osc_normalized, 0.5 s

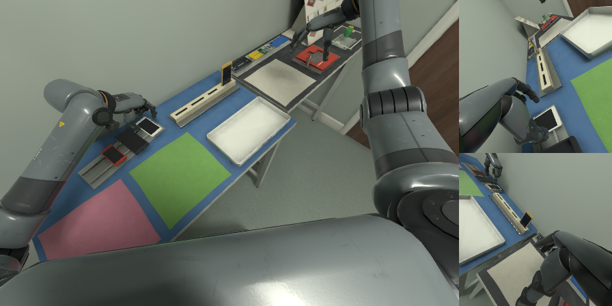R 689 -369 194, 1 2 -100, 55 83 2, 96, tips 17 -13 122, 29 106 123, 6 107 125, -18 107 121. L 553 233 81, 10 3 -99, -79 61 -6, 34, tips 17 -12 124, 27 -81 125, 6 -44 75, -13 -41 66. Base. Camera 117 -9 541, 50 -7 -86, -13 -99 0

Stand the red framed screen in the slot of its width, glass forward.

[0.000, 0.000, 0.000, 0.000, 0.000, 0.000, -1.00, 0.000, 0.000, 0.000, 0.000, 0.000, 0.000, 0.000, 0.000, 0.000, 0.000, 0.000, 0.000, -0.378, 0.687, -0.064, -0.369, 0.417, 0.054, 0.29, 0.000, 0.000, 0.000, 0.000, 0.000, 0.000, 0.000, 0.000, 0.000, 0.000, 0.000, 0.000, 0.000, 0.000, 0.000]
